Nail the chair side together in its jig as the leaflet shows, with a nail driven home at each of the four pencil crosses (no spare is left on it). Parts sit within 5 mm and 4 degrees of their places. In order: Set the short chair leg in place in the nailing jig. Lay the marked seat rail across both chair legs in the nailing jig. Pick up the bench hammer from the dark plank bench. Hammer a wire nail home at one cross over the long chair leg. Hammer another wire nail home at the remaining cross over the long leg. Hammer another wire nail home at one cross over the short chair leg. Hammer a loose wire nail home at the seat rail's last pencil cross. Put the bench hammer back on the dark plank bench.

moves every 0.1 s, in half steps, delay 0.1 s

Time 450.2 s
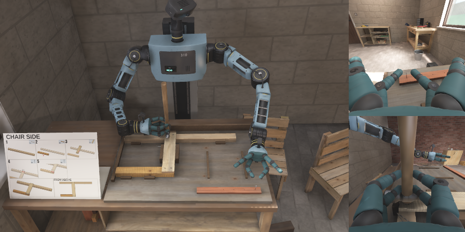C538 R472744537600499497497499400016t519485630i519517630m481517631r481483630e396745613 L567748456476511403403500524112t518591617i519409617m481483631r481516631e594706575

R498480499504500498500e495492493
R507640504501500517500e517512502
R502560504500500506500e507506501
R493392505500500487500e488486490
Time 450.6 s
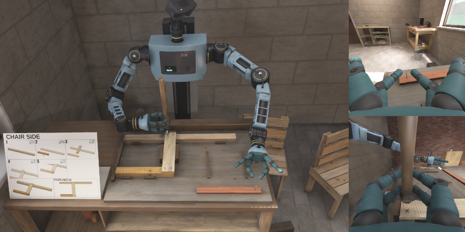C538 R472744536600499497497502400016t519484630i519517630m481517631r481483630e396745612 L567748456476511403403500524112t518591617i519409617m481483631r481516631e594706575

R497462503501500496500e495496496
R506608502500498513500e518512500
R502548504500498506500e509508502
R493388505500500487500e487486491
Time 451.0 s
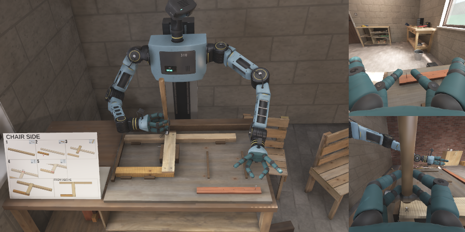C538 R472745536600499497497502400016t519484630i519517630m481517631r481483630e396745612 L567748456476511403403500524112t518591617i519409617m481483631r481516631e594706575

R497462503501500496500e493496499
R505608504500500513500e516512503
R503548505499500504500e509506502
R495388506499500486500
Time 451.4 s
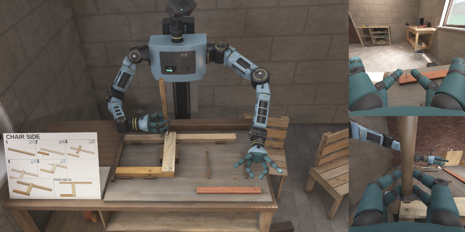C538 R471742536600499497497502400016t519485630i519517630m481517631r481483630e396745612 L567749456476511403403500524112t518591617i519409617m481483631r481516631e594706575

R497462503501500496500
R503606503501500514500
R502546504500500506500e506506502
R495388506499498486500e484484489
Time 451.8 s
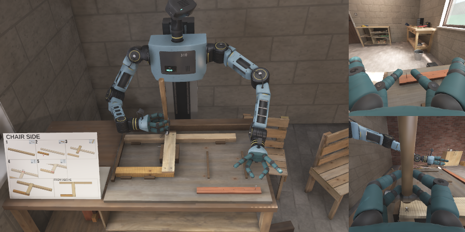C538 R472745536600499497497502400016t519484630i519517630m481517631r481483630e397745612 L567748456476511403403500524112t518591617i519409617m481483631r481516631e594706575

R499462504500498497500
R505606504500500513500
R502546504500500506500
R493388505500500487500e487486491
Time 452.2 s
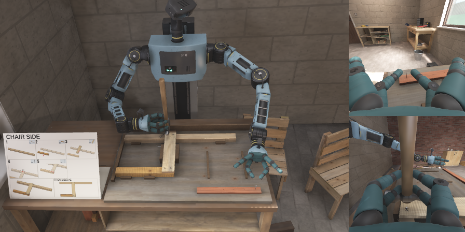C538 R472745536600499497497501400016t519484630i519517630m481517631r481483630e397745612 L567748456476511403403500524112t518591617i519409617m481483631r481516631e594706575

R497462503501500496500e493494496
R505606504500500513500e514510502
R502546504500500503500e509506502
R495388506499500486500e488486490
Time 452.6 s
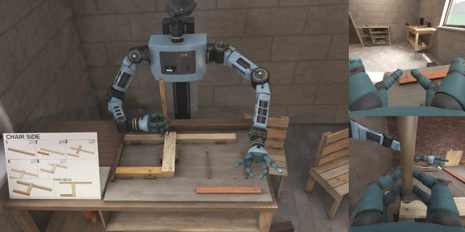C538 R472745536600499497497502400016t519484630i519517630m481517631r481483630e396745612 L567748456476511403403500524112t518591617i519409617m481483631r481516631e594706575

R497462503501498496500
R505606504501498514500
R502546504500500506500
R495388506499500489500e484486491
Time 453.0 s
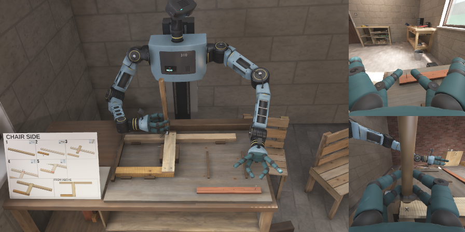C538 R471743536600499497497502400016t519485630i519517630m481517631r481483630e396745612 L567749456476511403403500524112t518591617i519409617m481483631r481516631e594706575

R497462503500500497500e490494497
R505606504500500513500e514510502
R502546504500500503500e509506502
R495388506499500486500e488486490
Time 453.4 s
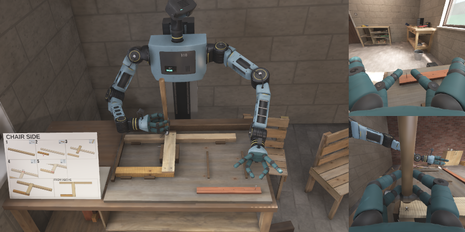C538 R472745536600499497497501400016t519484630i519517630m481517631r481483630e396745612 L567748456476511403403500524112t518591617i519409617m481483631r481516631e594706575

R499462504501500496500e494496498
R506606502501500514500e517512502
R502546504502498504500e509506502
R493388505499498486500e486486488
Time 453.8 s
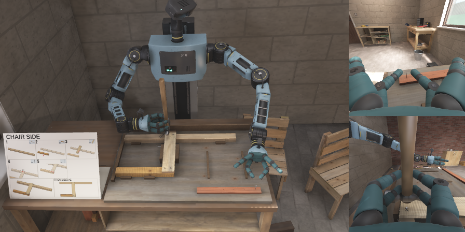C538 R472743536600499497497502400016t519485630i519517630m481517631r481483630e396745612 L567749456476511403403500524112t518591617i519409617m481483631r481516631e594706575

R497462503500500497500
R505606504500500513500
R502546504500500506500
R495388506499500486500e487484491
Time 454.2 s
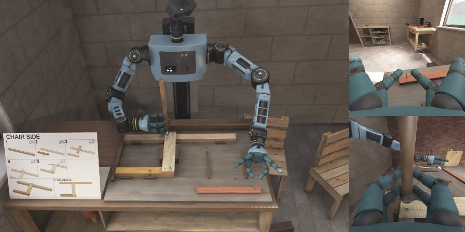C538 R471743536600499497497502400016t519485630i519517630m481517631r481483630e396745612 L567749456476511403403500524112t518591617i519409617m481483631r481516631e594706575

R497462503501500496500
R505606504500498513500
R502546504502498504500
R495386506500500487500
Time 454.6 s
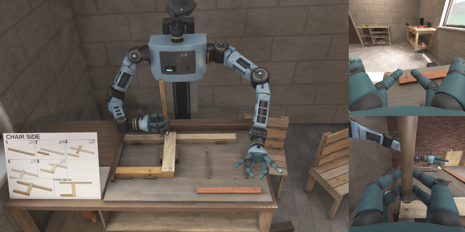C538 R472745536600499497497501400016t519484630i519517630m481517631r481483630e397745612 L567748456476511403403500524112t518591617i519409617m481483631r481516631e594706575

R497462503501500496500e491494498
R505606504500500513500e511510502
R502548504500500506500e503504503
R495388506500500487500e485486490
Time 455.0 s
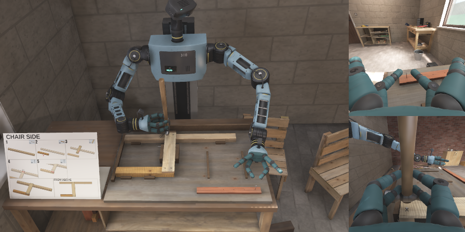C538 R472745536600498497497502400016t519484630i519517630m481517631r481483630e396745612 L567749456476511403403500524112t518591617i519409617m481483631r481516631e594706575

R497462503500500497500e494496498
R505606504500500513500e517512502
R502546504499500504500e509506502
R493376505499498486500e486484488
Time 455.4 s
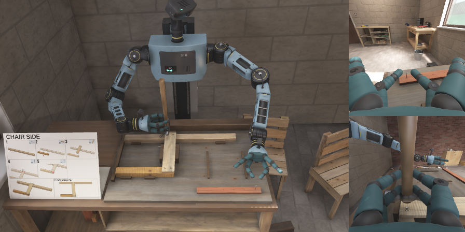C538 R471743536600499497497502400016t519485630i519517630m481517631r481483630e396745612 L567749456476511403403500524112t518591617i519409617m481483631r481516631e594706575

R496388505501498490500
R502500504500498506500
R505584507
R503580505500500506500
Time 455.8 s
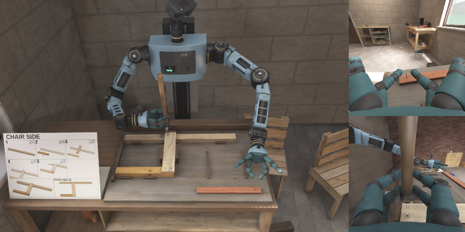C538 R471736536600498497498502400016t519485630i519517630m481517631r481483630e395744612 L567749456476511403403500524112t518591617i519409617m481483631r481516631e594706575

R500550506
R500526503
R500512503
hold
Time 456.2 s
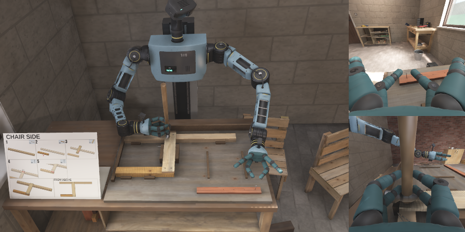C538 R472745537600499497498502400016t519485630i519517630m481517631r481483630e397745613 L567748456476511403403500524112t518591617i519409617m481483631r481516631e594706575

R499504502
hold
hold
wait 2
R494414500502500491500
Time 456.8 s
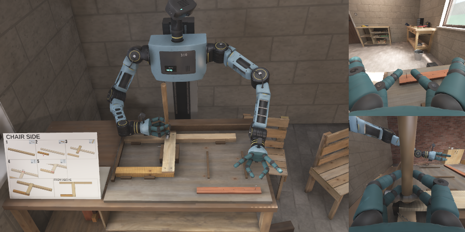C538 R472745537600499497497502400016t519485630i519517630m481517631r481483630e397745612 L567748456476511403403500524112t518591617i519409617m481483631r481516631e594706575

R491362498505500485500e478478486
R498482499503500500500e494492495
R507640504501500517500e519514503
R502560504500500506500e510508503
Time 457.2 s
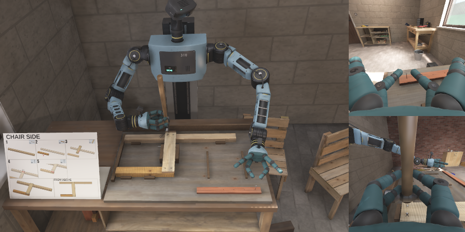C538 R471737536600497497497504400016t519485630i519517630m481517631r481483630e395743611 L567748456476511403403500524112t518591617i519409617m481483631r481516631e594706575

R493392505500500487500e487488491
R497462503501500496500e494496498
R505608504500500513500e517512502
R502546504502500504500e509506502
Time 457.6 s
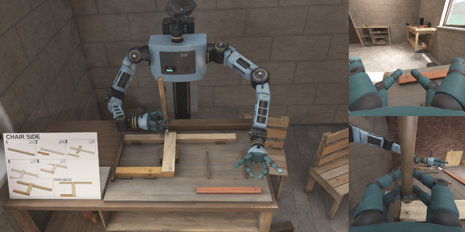C538 R471738536600497497497504400016t519485630i519517630m481517631r481483630e395743611 L567749456476511403403500524112t518591617i519409617m481483631r481516631e594706575

R495388506500500487500e487486491
R499462504501500496500e494496498
R505608504500500513500
R502548504500500506500
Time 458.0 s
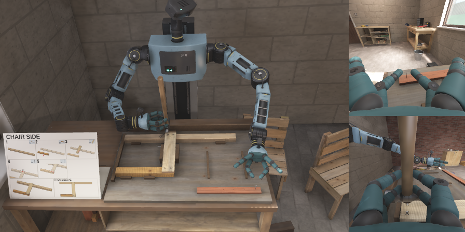C538 R471738536600497497497504400016t519485630i519517630m481517631r481483630e395743611 L567749456476511403403500524112t518591617i519409617m481483631r481516631e594706575

R493388505500498487500
R497462503500498497500e493494496
R505606504500498513500e516510500
R502548504499500504500e505504504
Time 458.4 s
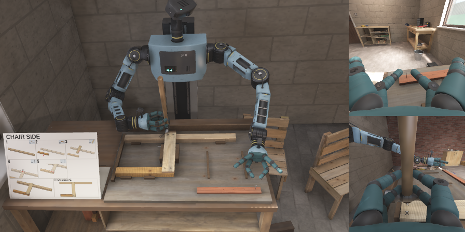C538 R471743536600499497497504400016t519485630i519517630m481517631r481483630e396745612 L567749456476511403403500524112t518591617i519409617m481483631r481516631e594706575

R495386506499500486500e485486493
R499462504501500496500e493496499
R505606504501500514500e517512502
R502546504502500504500e509508502
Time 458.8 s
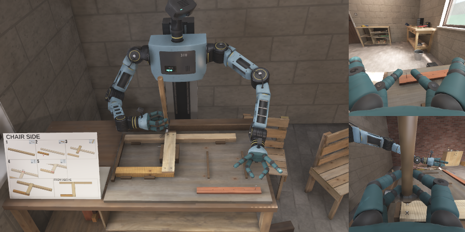C538 R471738536600497497497504400016t519485630i519517630m481517631r481483630e395743611 L567749456476511403403500524112t518591617i519409617m481483631r481516631e594706575

R493388505499500486500e487486491
R497462503500500497500
R505606504500500513500
R502546504500500506500
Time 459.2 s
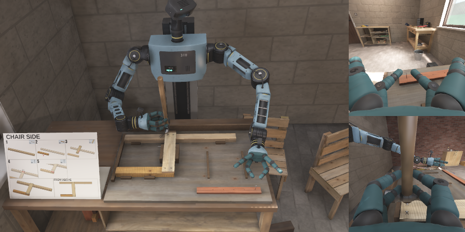C538 R471738536600497497497504400016t519485630i519517630m481517631r481483630e395743611 L567749456476511403403500524112t518591617i519409617m481483631r481516631e594706575

R495388506500498487500e486486488
R499462504501498496500e491494495
R506606505500498513500e516510500
R502546504499500504500e507506504
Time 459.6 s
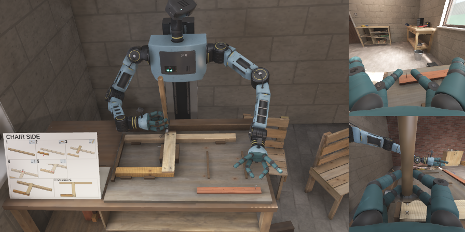C538 R471743536600499497497504400016t519485630i519517630m481517631r481483630e396745612 L567749456476511403403500524112t518591617i519409617m481483631r481516631e594706575

R493388505499500486500e487486491
R497462503501500496500
R505606504501500514500
R502546504500500506500
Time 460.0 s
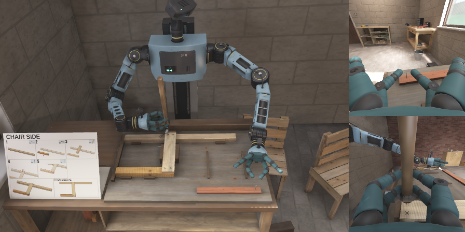C538 R471738536600497497497504400016t519485630i519517630m481517631r481483630e395744611 L567749456476511403403500524112t518591617i519409617m481483631r481516631e594706575

R495388506500500487500e487486491
R497462503501500496500e493494496
R506606505500498513500e516510500
R502548504499500504500e509506502
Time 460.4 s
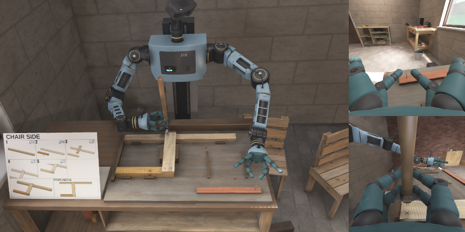C538 R471738536600497497497504400016t519485630i519517630m481517631r481483630e395744611 L567749456476511403403500524112t518591617i519409617m481483631r481516631e594706575

R495388506499500486500e487486491
R497462503501500496500
R505606504501498514500
R502546504500500506500
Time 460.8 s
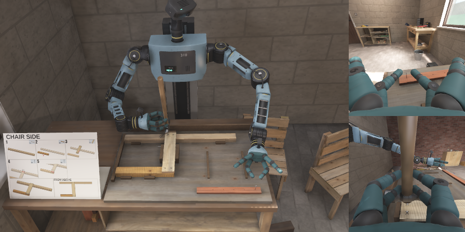C538 R471738536600497497497504400016t519485630i519517630m481517631r481483630e395744611 L567749456476511403403500524112t518591617i519409617m481483631r481516631e594706575

R495388506499500486500e487486491
R499462502501500496500e491494498
R505606504500498513500e516510500
R502546504500500506500e507506501
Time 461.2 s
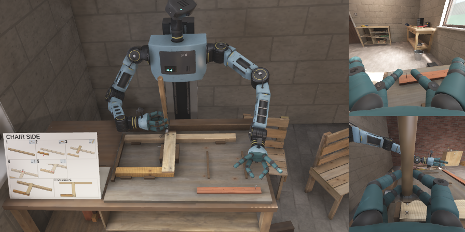C538 R471743536600499497497504400016t519485630i519517630m481517631r481483630e396745612 L567749456476511403403500524112t518591617i519409617m481483631r481516631e594706575

R495388506499500486500e487488491
R497462503501500496500e494496498
R505606504500498513500e517512502
R502546504502500504500e509506502
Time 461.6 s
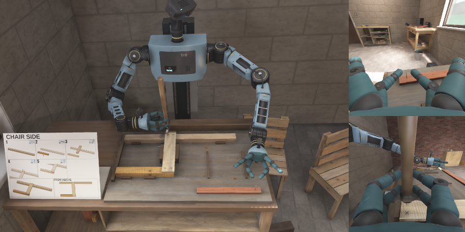C538 R471738536600497497497504400016t519485630i519517630m481517631r481483630e395744611 L567749456476511403403500524112t518591617i519409617m481483631r481516631e594706575

R495388506500500487500e487486491
R499462504501500496500e494496498
R506606505500498513500e517512502
R502546504500500506500e509508502
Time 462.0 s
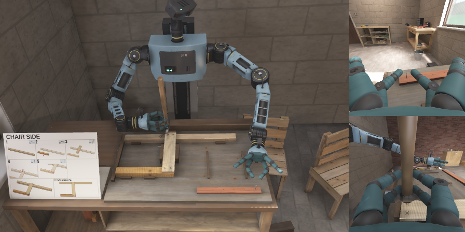C538 R471738536600497497497504400016t519485630i519517630m481517631r481483630e395744611 L567749456476511403403500524112t518591617i519409617m481483631r481516631e594706575

R493376505499500486500e486484488
R495388503501500490500
R502500507499498504500
R505584507501500511500
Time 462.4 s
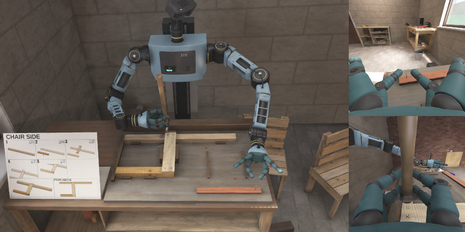C538 R471734536600497497497504400016t519485630i519517630m481517631r481483630e395743611 L567749456476511403403500524112t518591617i519409617m481483631r481516631e594706575

R502582504
R500550503
R500528503
hold
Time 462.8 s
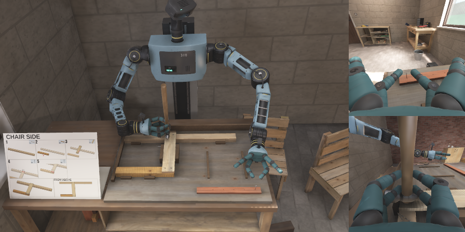C538 R472745536600499497497504400016t519485630i519517630m481517631r481483630e397745613 L567748456476511403403500524112t518591617i519409617m481483631r481516631e594706575

hold
hold
hold
hold
R494414500501500490500
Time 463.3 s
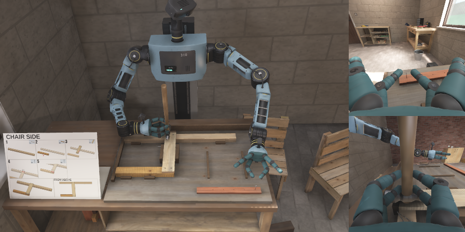C538 R472745536600499497497504400016t519485630i519517630m481517631r481483630e397745612 L567748456476511403403500524112t518591617i519409617m481483631r481516631e594706575

R492362501500500484500
R499482502498500499500e497496495
R506640505500498516500e520514501
R502562504500500506500e507506501
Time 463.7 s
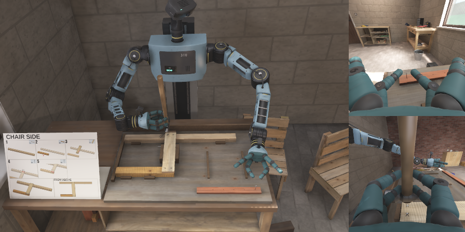C538 R471743536600499497497504400016t519485630i519517630m481517631r481483630e397745612 L567748456476511403403500524112t518591617i519409617m481483631r481516631e594706575

R495392503500500487500e487486491
R499462502500500497500e494494498
R506606505500498513500e518512500
R500548506502500504500e509508502
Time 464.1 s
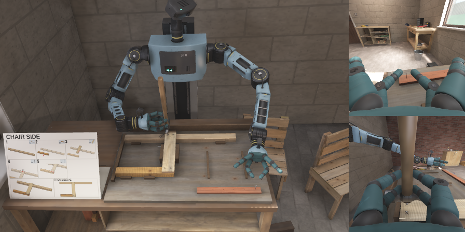C538 R471738536600497497497504400016t519485630i519517630m481517631r481483630e395744611 L567749456476511403403500524112t518591617i519409617m481483631r481516631e594706575

R495388506500500487500e487488491
R497462503501500496500e494496498
R506606505500498513500e517512502
R502548504500500506500e509506502
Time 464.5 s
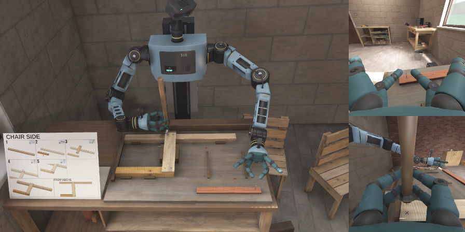C538 R471738536600497497497504400016t519485630i519517630m481517631r481483630e395744611 L567749456476511403403500524112t518591617i519409617m481483631r481516631e594706575

R495386506500500487500e487486491
R497462503501500496500e494496498
R506606505500498513500e517512502
R502548504500500506500e509506502
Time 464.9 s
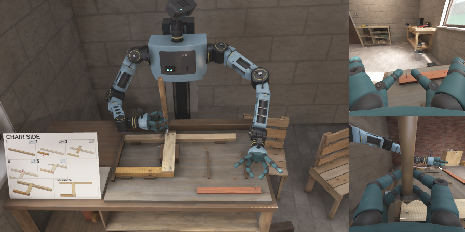C538 R471744536600499497497504400016t519485630i519517630m481517631r481483630e397745612 L567749456476511403403500524112t518591617i519409617m481483631r481516631e594706575

R493386505499500486500e487486491
R497462503501500496500e494496498
R506606505500498513500e517512502
R502548504500500506500e509506502
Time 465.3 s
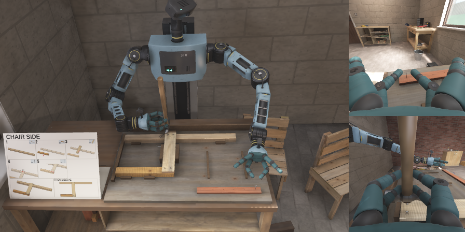C538 R471744536600499497497504400016t519485630i519517630m481517631r481483630e397745612 L567749456476511403403500524112t518591617i519409617m481483631r481516631e594706575

R495386506499500486500e487486491
R499462502501500496500e494496498
R507606504500498513500e518512500
R502548504500500506500e509506502
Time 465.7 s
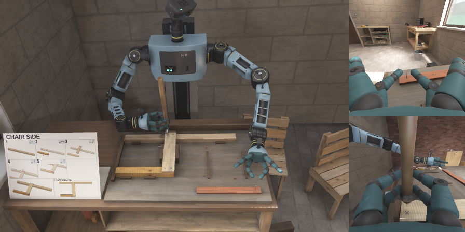C538 R471739536600497497497504400016t519485630i519517630m481517631r481483630e395744611 L567749456476511403403500524112t518591617i519409617m481483631r481516631e594706575

R493388505500500487500e487486491
R497462503501500496500e493496499
R506606505500498513500e517512502
R502548504500500506500e509508502
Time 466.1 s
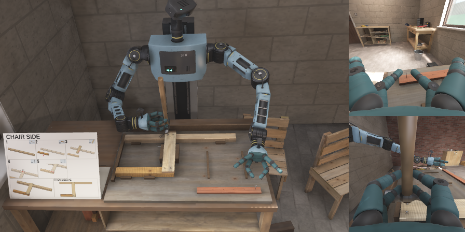C538 R471744536600499497497504400016t519485630i519517630m481517631r481483630e397745612 L567749456476511403403500524112t518591617i519409617m481483631r481516631e594706575

R493386505499500486500e487486491
R497462503501500496500
R506606505500498513500
R503548505500500506500
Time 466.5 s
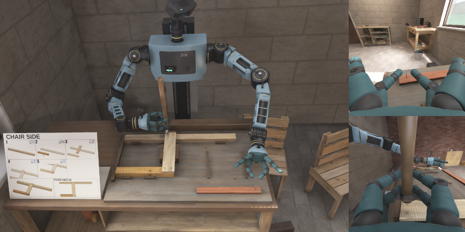C538 R471744536600499497497504400016t519485630i519517630m481517631r481483630e397745612 L567749456476511403403500524112t518591617i519409617m481483631r481516631e594706575

R495386506499500486500e487486491
R497462503501500496500e491494498
R505606504500500513500e516510500
R502548504500500506500e507506501
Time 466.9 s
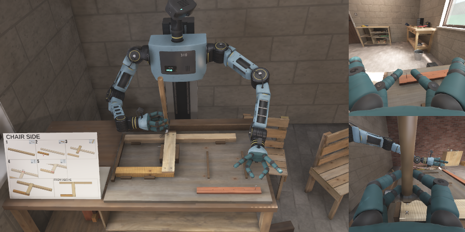C538 R471739536600497497497504400016t519485630i519517630m481517631r481483630e396744611 L567749456476511403403500524112t518591617i519409617m481483631r481516631e594706575

R495386506499500486500e487488491
R497462503501500496500e493496496
R505606504500498513500
R502548504500498506500
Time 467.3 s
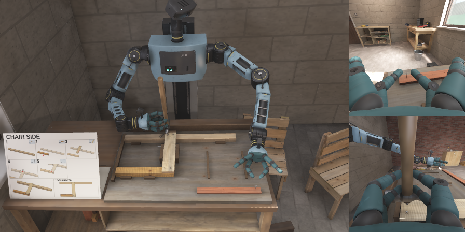C538 R471744536600499497497504400016t519485630i519517630m481517631r481483630e397745612 L567749456476511403403500524112t518591617i519409617m481483631r481516631e594706575

R495386506500500487500
R499462504501500496500e493494499
R505606504500500513500e514510502
R502548504500500506500e507504501
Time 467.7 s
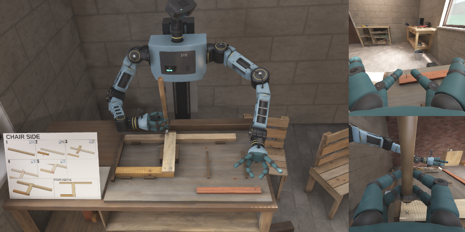C538 R471739536600497497497504400016t519485630i519517630m481517631r481483630e396744612 L567749456476511403403500524112t518591617i519409617m481483631r481516631e594706575

R493388505499500486500e487486491
R497462503501500496500
R505606504500498513500
R502548504500500506500
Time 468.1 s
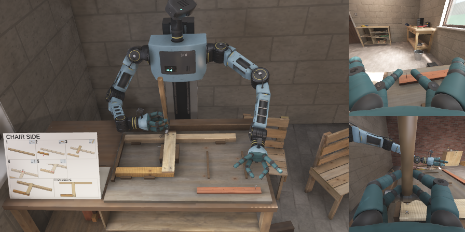C538 R471739536600497497497504400016t519485630i519517630m481517631r481483630e396744612 L567749456476511403403500524112t518591617i519409617m481483631r481516631e594706575

R495386506500500487500e485486490
R499462504501500496500e491494498
R505606504500498513500e516510500
R502548504500500506500e507506501
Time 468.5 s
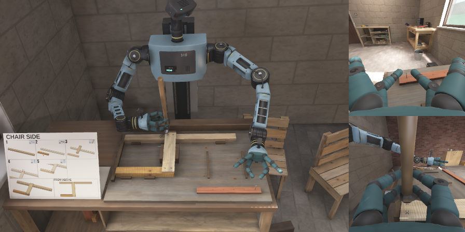C538 R471739536600497497497504400016t519485630i519517630m481517631r481483630e396744612 L567749456476511403403500524112t518591617i519409617m481483631r481516631e594706575

R493374505499500486500e486486488
R496388505501500490500e481486492
R503500505499498504500e497496497
R505586507501498511500
